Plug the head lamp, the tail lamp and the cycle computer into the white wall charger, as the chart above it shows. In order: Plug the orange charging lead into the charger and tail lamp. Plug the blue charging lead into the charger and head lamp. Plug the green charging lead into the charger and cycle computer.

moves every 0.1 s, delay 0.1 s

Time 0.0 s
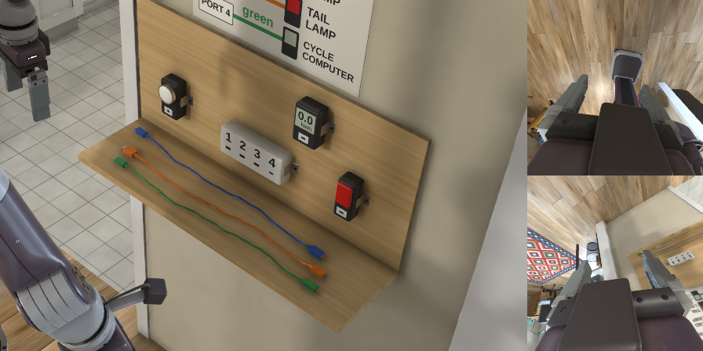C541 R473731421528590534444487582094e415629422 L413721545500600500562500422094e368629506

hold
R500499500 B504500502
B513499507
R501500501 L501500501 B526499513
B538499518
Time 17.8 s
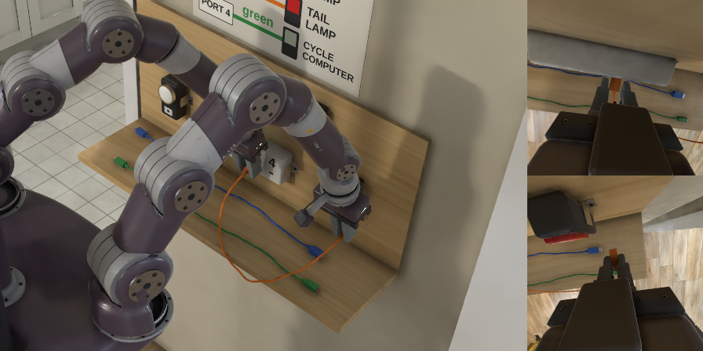C541 R556781538519596522577500436013e506676498 L511786586520595525577500436029e449687552

hold
R496500504 L496497498
R490502511 L494494495
R486504518 L492489493499500500500
R484505524501499500500 L491484491
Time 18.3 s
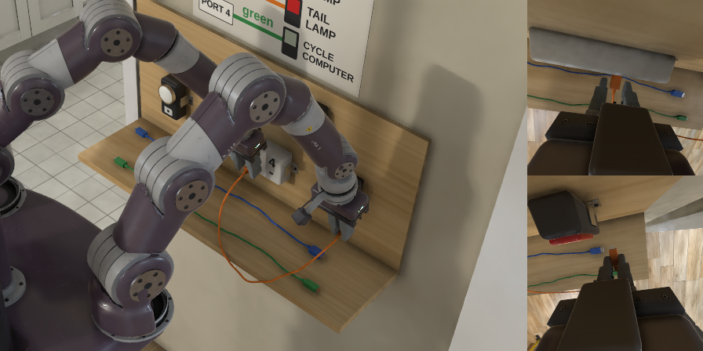C541 R554782540519596522577500436013e505677499 L510785585521595525577500436029e449686552

R487504522 L491484491
R495502514 L493487493
R501499507 L495492496
L498496498
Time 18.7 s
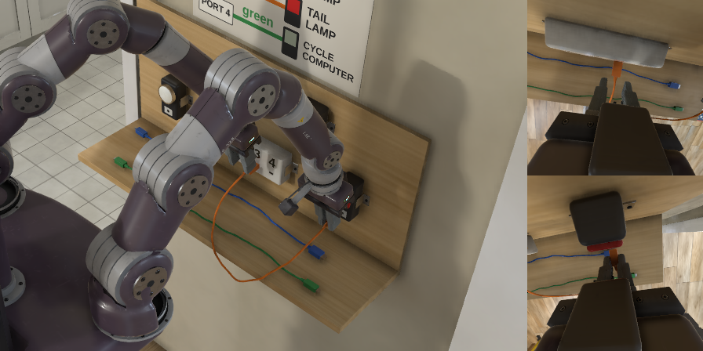C541 R549784549518596522577500437013e504678504 L507778582521595525577500436029e444681549

hold
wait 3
L498499500
R498499499
L498498500
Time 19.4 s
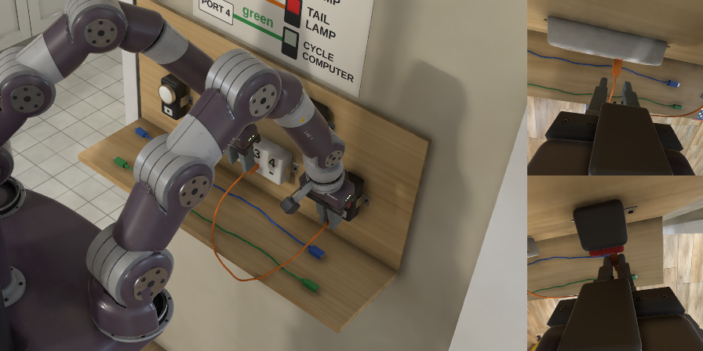C541 R550784549518596523577500437013e504679504 L507778581520595525577500436029e444680549

hold
L498499500
hold
R499499500
R500499502
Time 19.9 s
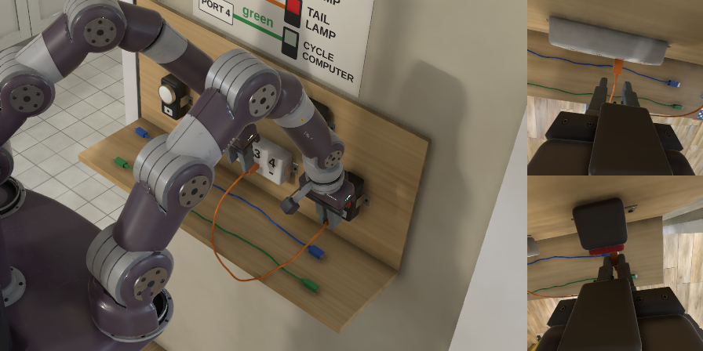C541 R550784549518596523577500437013e504679504 L507777581520595525577500436029e443680549

R502499503
R502499504
R503498505500500499500
R503498505
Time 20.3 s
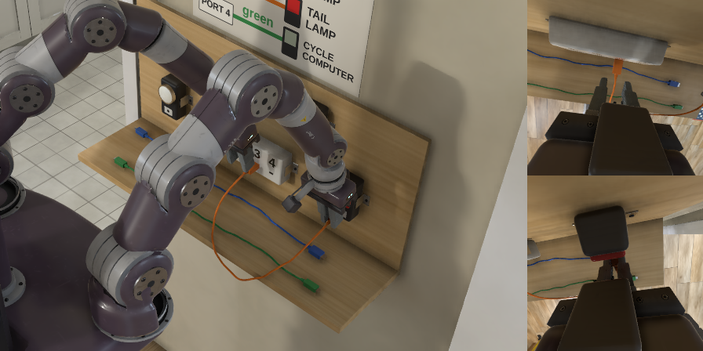C541 R551784550518596522577500437013e505679505 L507777581520595525577500436029e444680549

R505498506
R506499508
R507499509
R507499509
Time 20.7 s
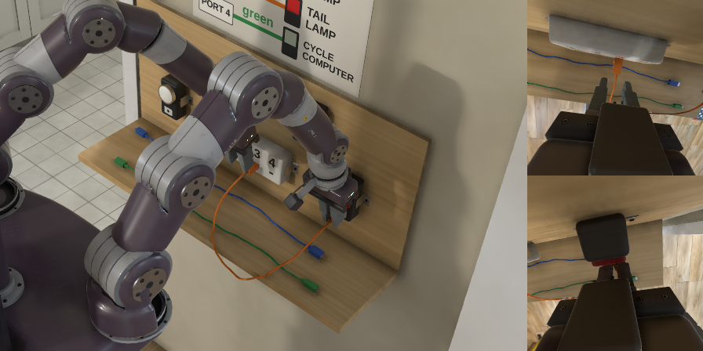C541 R552784551518596521577500437013e506680506 L506777581520595525577500436029e444680549

R507499509
R509499511
R501501502500500500500
R501500502501500498500
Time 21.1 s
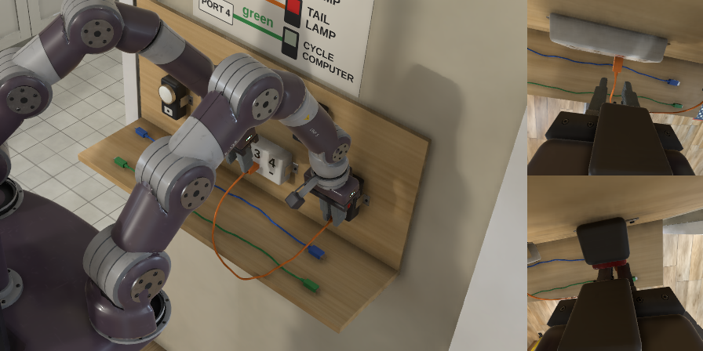C541 R552784552517596520577500437013e506681507 L506777580521595525577500436029e444680549

hold
hold
hold
hold
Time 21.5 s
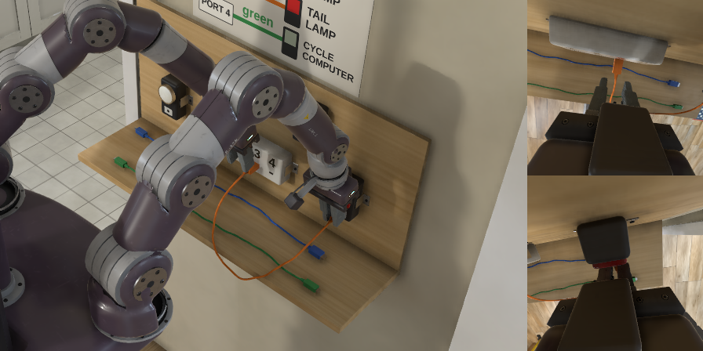C541 R552784551518596521577499437013e506681506 L507777581520595525577500436029e444680549

R499498502502500499500
R498498500
hold
hold
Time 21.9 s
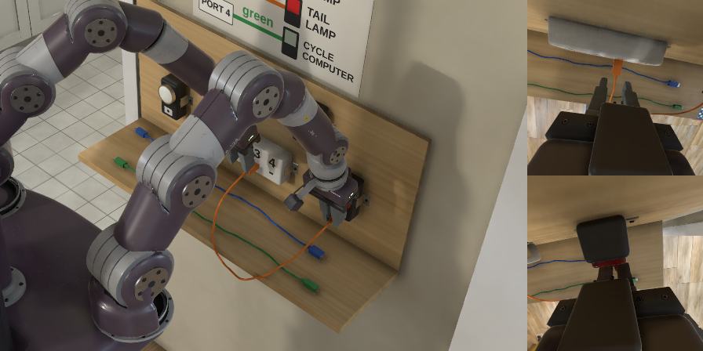C541 R552785552518596522577500437013e505680506 L507778581520595525577500436029e444680549

hold
hold
R498498500500500499512
hold
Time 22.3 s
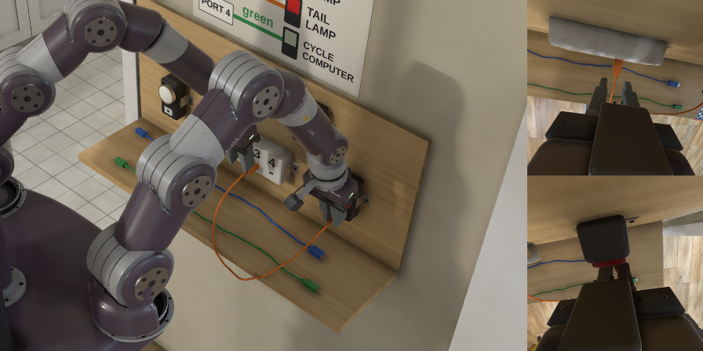C541 R552785552519596522577500436013e505680506 L507777581520595525577500436029e443680549

R498498499501500500500
R498499499
R498498499 L498500501500499500500
R493489495500504500500 L490502507500496500500
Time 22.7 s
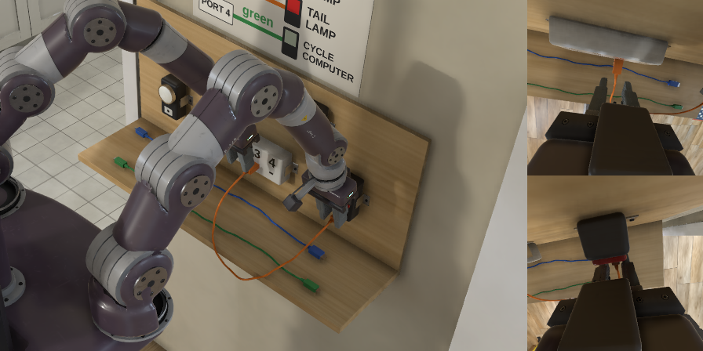C541 R551784551519596523577500436025e505680505 L507777581520595525577500436029e443680549

R487480490500509500500 L481503513500492500500
R486484492501514500500 L474504517500488500500
R489493496501517500500 L471505520500486500500
R491499499501519500500 L471506522500485500500
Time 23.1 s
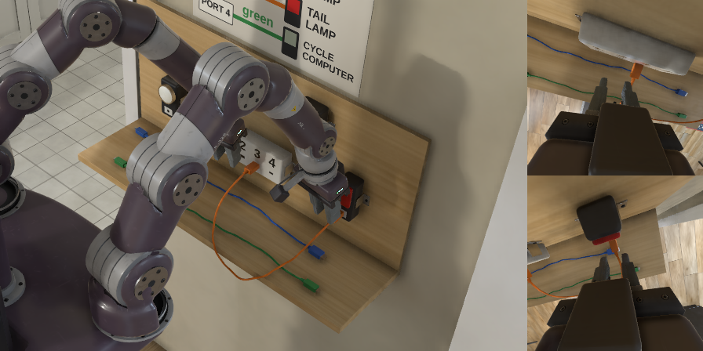C541 R547779548522595520566501425025e500675502 L498779587517595527586500448029e441679551

R493501501501519500500 L471506522500485500500
R493502501501519501500 L471506521500486501500
R492503501501519500500 L470506520500486501500
R492504501501519500500 L471505520500486500500
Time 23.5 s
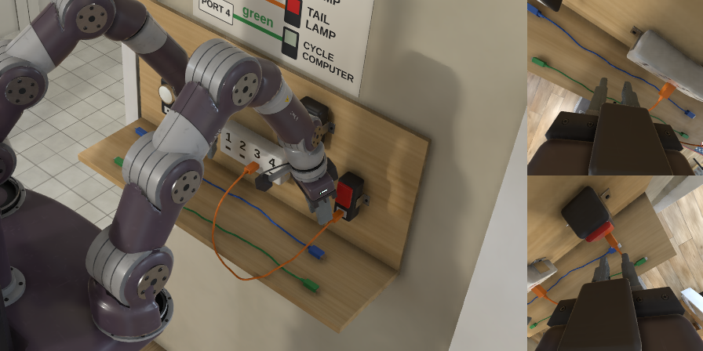C541 R544779548527595515541502409025e497674504 L485783597510595529595500468029e438678555

R494504501501519500500 L471505521500486500508
R494505502501519500500 L472506521500486501500
R495506502501518499503 L472506520500486501520
R495506501501518499500 L472505521500486500500
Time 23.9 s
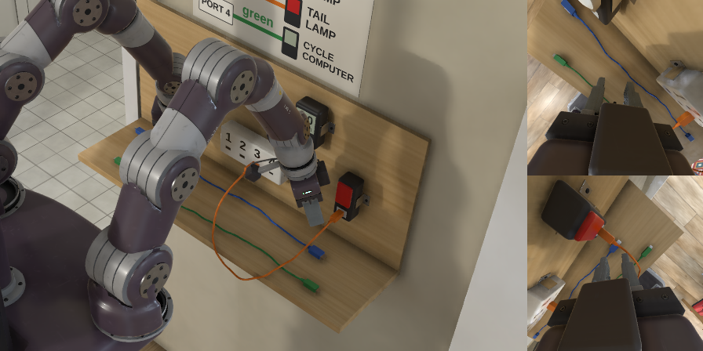C541 R542782549530595508513504401026e496676507 L472786606503595530599500490049e434678560

R495506501501519500500 L472505521500486500514
R496507501501519500500 L471506520500486501500
R498508501501519499500 L472506520501486501513
R499508500501518499500 L473506521501486500500
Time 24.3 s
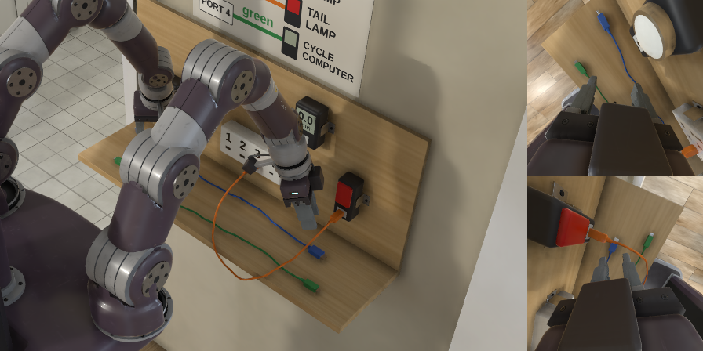C541 R540785550532595500484505401028e495679511 L459789615497596529599500512076e430680566

R499509499501518499503 L472506520500486500513
R500509499500519499500 L473506520500486500500
R501510498500519499500 L474507520500486500500
R502511498501518499500 L476508521500486501500
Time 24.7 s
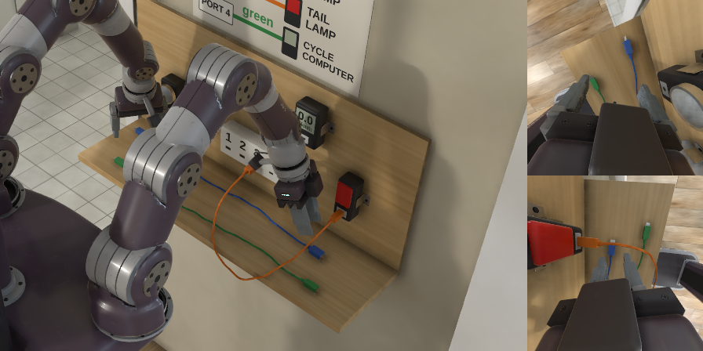C541 R540790550532594491456506410031e497684516 L447792624491596528594499533090e427682573

R502512498501518499500 L480510520500486501500
R503515500501515499500 L488513516501488500500
R504515502500511499500 L495514511501491500500
R502509501500506499500 L499508505
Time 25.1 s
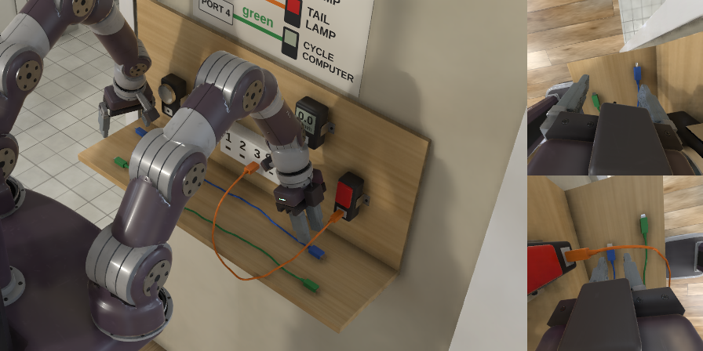C541 R542796550530594484435507424031e499690520 L439798632485596525586500551090e425687580

L500502501500499500500
R499499498
hold
hold
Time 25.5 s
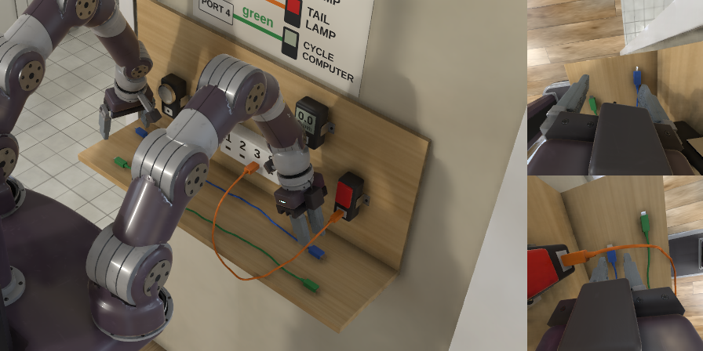C541 R542798550530594483433508426031e500692522 L439799633485596524585500553090e425689582

hold
R501500499 L501499498
L501499498
hold
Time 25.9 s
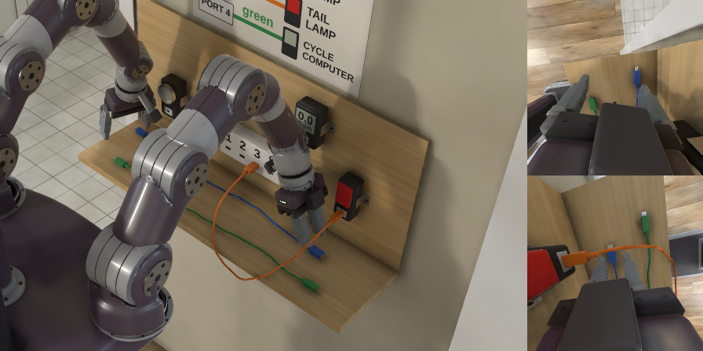C541 R543798550530594483433508426031e500692522 L440799633485596524585500553090e426689582

L500499499
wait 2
R502508502500500501500 L503506503
R504516504 L506514506501500500500
R504519505 L506519506
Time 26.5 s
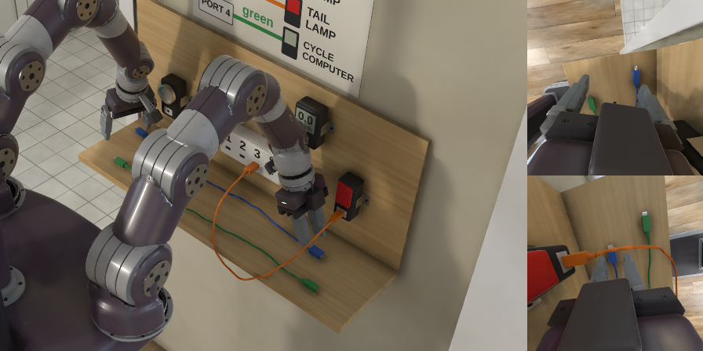C541 R543799551529594483433507426031e501693522 L440800633485596524585500553090e426691583

R502518504500499500500 L505518504
R500513501 L503513501
R499508500 L501507500
L501504500
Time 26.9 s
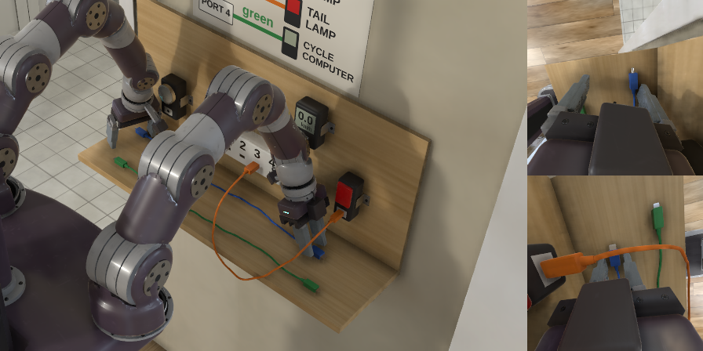C541 R544807553529594482433506426031e504700526 L443808635485596525585499553089e429697586

hold
hold
R500501500
R501502500500500500469 L501500500500501500460
L501500500500501500460
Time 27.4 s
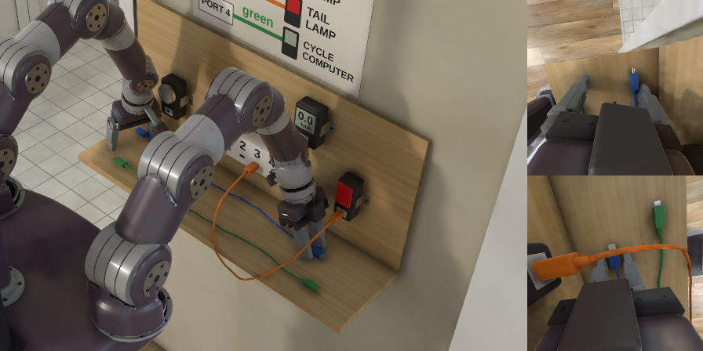C541 R544808553529594483434507426031e504701526 L443809635485596525585499553089e429698586

L501500500500500501460
R501501500 L500501500500499501460
L500500499500500500460
L498500498500500500482
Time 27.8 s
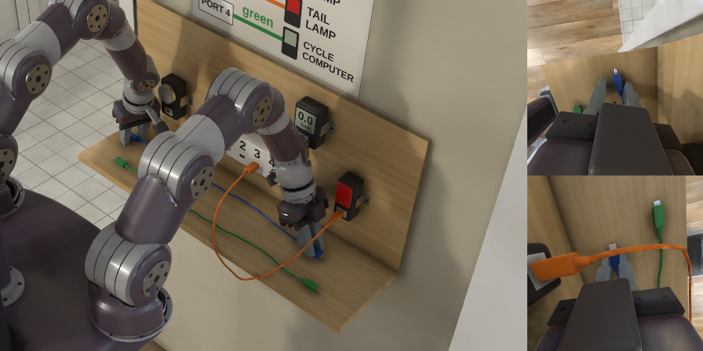C541 R544808553528594482433506426017e504701526 L443809636485596525585500552018e430698586

hold
hold
R496487499501496499500 L497486497500503500500
R490473499501492499500 L494473495500507500500
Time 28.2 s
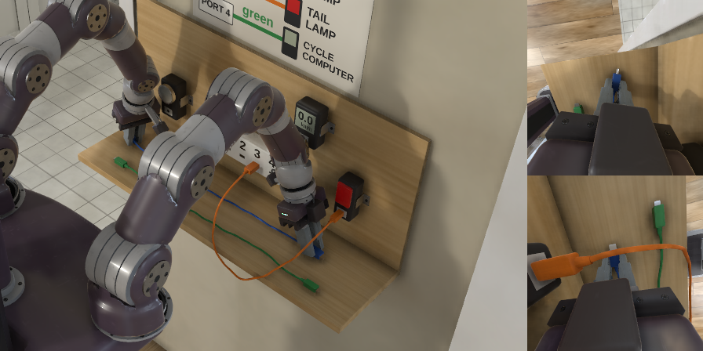C541 R544808553528594482433506426017e504701526 L443809636485596525585499552013e429698586

R480471501500487500500 L491472492500511500500
R473478504499483500500 L491479492500513500500
R470484507498481500500 L495484494499514500500
R469487509499481501500 L500486496499514501500
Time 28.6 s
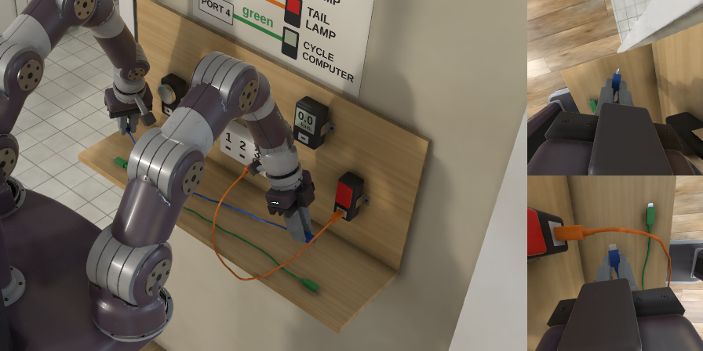C541 R536798553532594489449508414017e496690522 L440799633490596528592499538013e424688581

R469489510499481501500 L502487497499515501500
R469491509499481501500 L504487497500515500500
R468491509499481501500 L503488497500514500500
R468491509499481501500 L502489497499514500500
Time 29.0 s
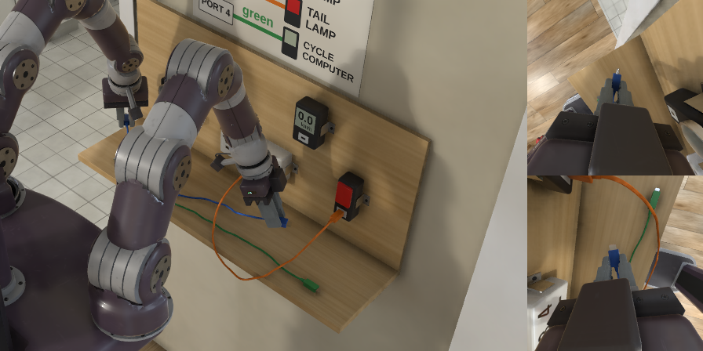C541 R522793557534594497476506403017e487684520 L441793632495596529599500516013e422683578

R468492509500481500500 L503489498499514499500
R469493510500481500500 L503490497499514500500
R469493511499481501500 L503490496499514500500
R470492513499481501500 L503490497499515500500
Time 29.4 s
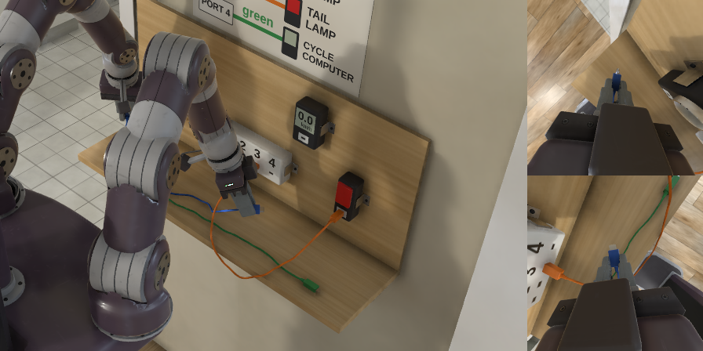C541 R508790561534594507505505400017e478680518 L442788631502596528600500494013e419680576

R471492516499481500500 L502490496500515500500
R473492521500481500500 L502491496500514500500
R479493526500481501500 L502492496500514500500
R485494530500481501500 L502492496500515500500
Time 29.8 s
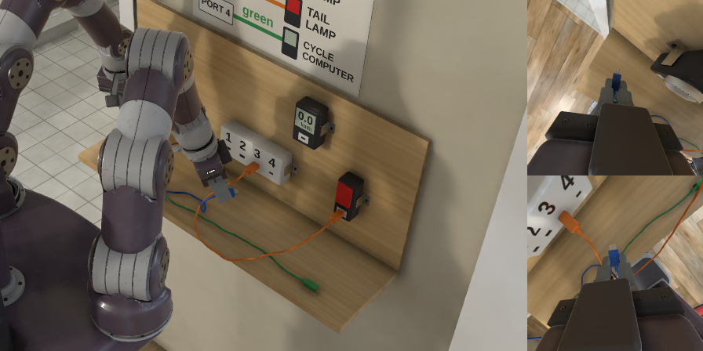C541 R495786568532594515534503406017e472678518 L443784630508596526596500472013e417677574

R490494533500481500500 L502493496500515500500
R494494535500481500500 L502494495500515500500
R497496535501481500500 L502496495501514499500
R500498532501482500500 L502497496501513499500
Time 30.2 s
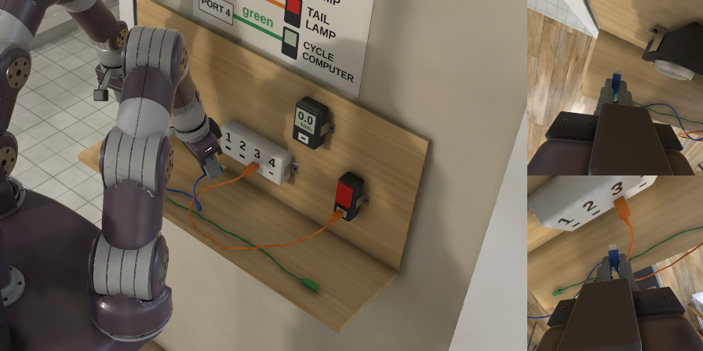C541 R489784583526594522560502420017e471680522 L444782628513596524587500451013e415675573

R505501526501486500500 L504498500501511499500
R509504518501490500500 L506498503501508500500
R507503509501495500500 L504499502500504500500
hold
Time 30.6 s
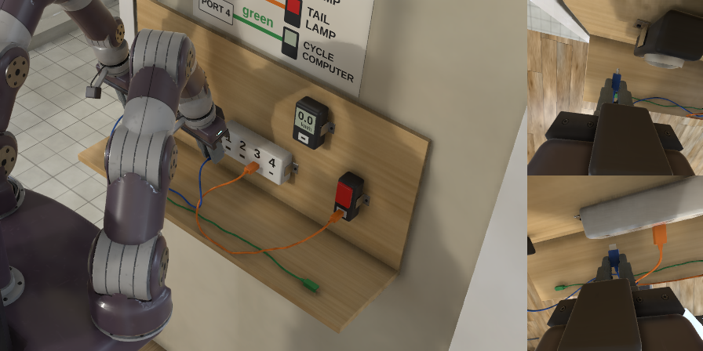C541 R490785595520594527576503435017e473685528 L446781629518596523578500437013e414675573

R500499498
hold
hold
hold
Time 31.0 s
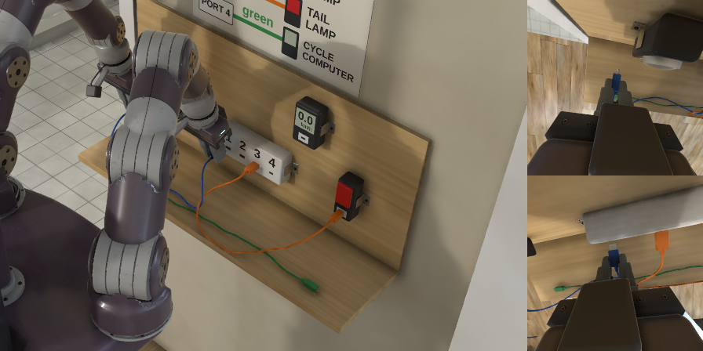C541 R491785596520594528577503436017e474685528 L446781629519596522577500436013e414675574

hold
R500499498
hold
hold
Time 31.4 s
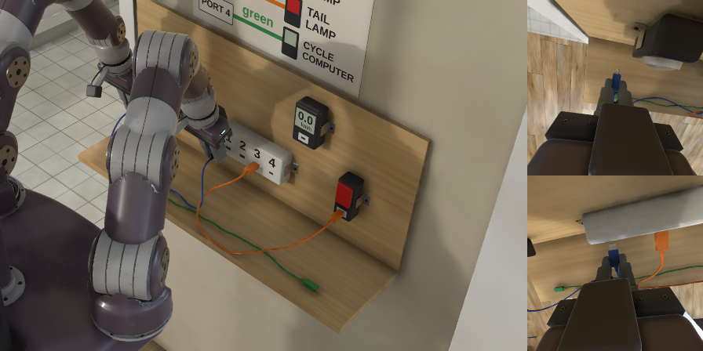C541 R491785596520594528577503436017e474685528 L446781629519596522577500436013e414675574

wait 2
R501499499
R502499500500499501500
R502499502
R503499503500499501500
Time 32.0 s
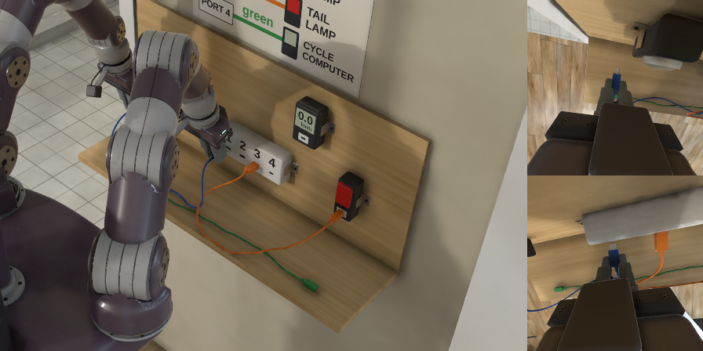C541 R491785596519594528577503436017e474685528 L446781629519596522577500436013e414675574

R504499503
R504500503
R504499504
R505499505
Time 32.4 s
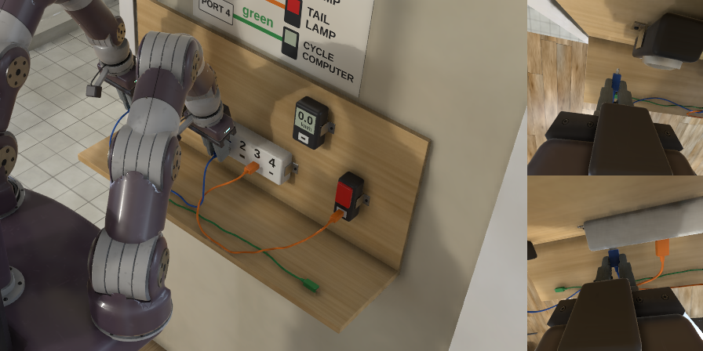C541 R493785598518594527578504437017e475687529 L446781629519596522577500436013e414675574

R506499506
R507499507
R508499508
R507499507
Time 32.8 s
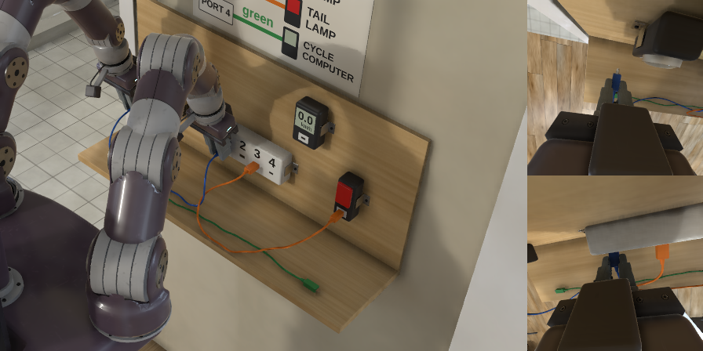C541 R494785599518595527578503437017e476688530 L446781629519596522577500436013e414676574

R509499509
R510499511
R502500501501500500500
R502500501502500499500
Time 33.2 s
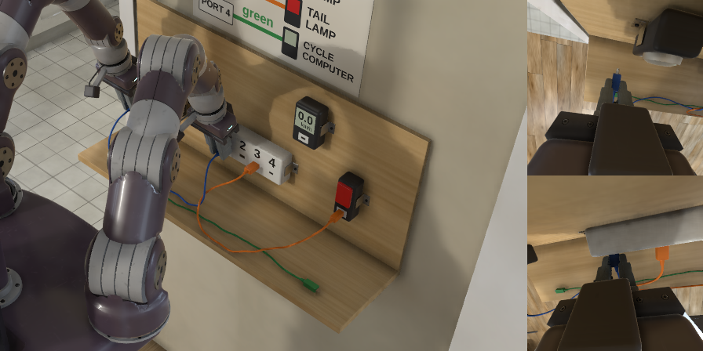C541 R494785599517595525578503437017e476689531 L446781628519596523577500436013e414676574

hold
hold
hold
hold
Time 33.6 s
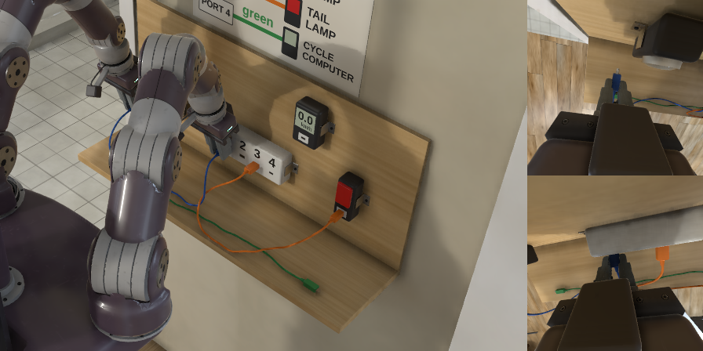C541 R494785599517595526578503437017e476688531 L446781629519596522577500436013e415676574

R501499499502500499500
R499499497
hold
hold
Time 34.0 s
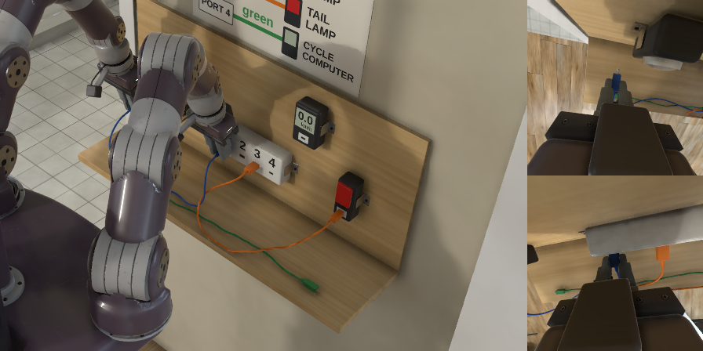C541 R494785599518594528578504437017e476687530 L446781629519596522577500436013e414676574

hold
R499498497500500500512
hold
hold
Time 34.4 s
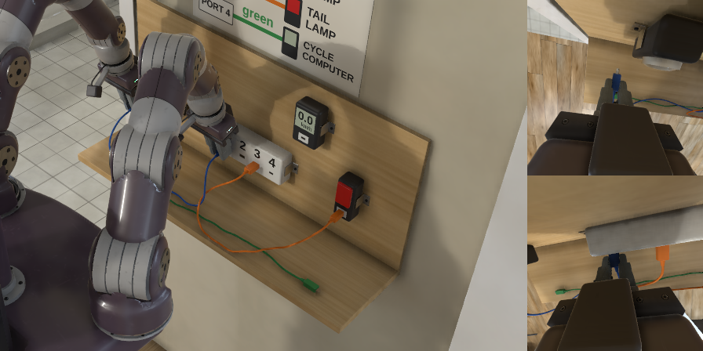C541 R494785599518594528578504437017e475687530 L446781629519596522577500436013e414675574

R499499498
R499498498 L505501497
R498494496 L512503492
R495489493 L519504488
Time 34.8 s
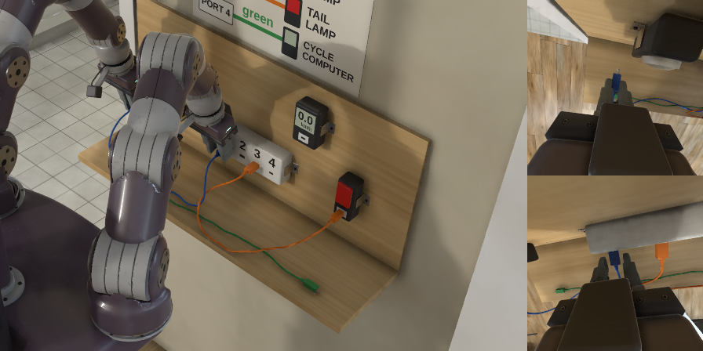C541 R493785598518594528578504437029e475687529 L447782629519596522577500436013e415676574

R492484490 L525506485
R492483490 L523505488
R495487492 L515502496
R497492495 L507500501
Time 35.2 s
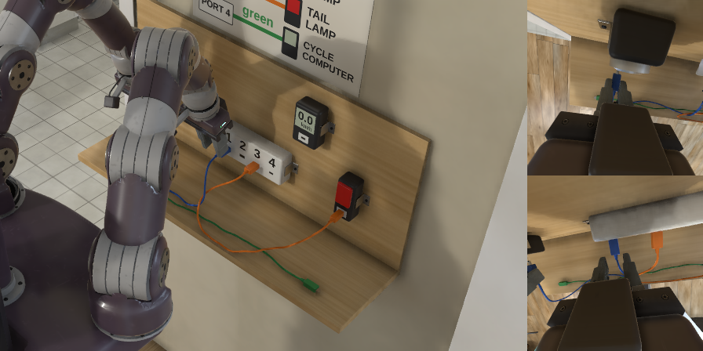C541 R490779595518594528578504437029e473682525 L457784624518596522577500436013e421677573

hold
hold
L500498499
hold
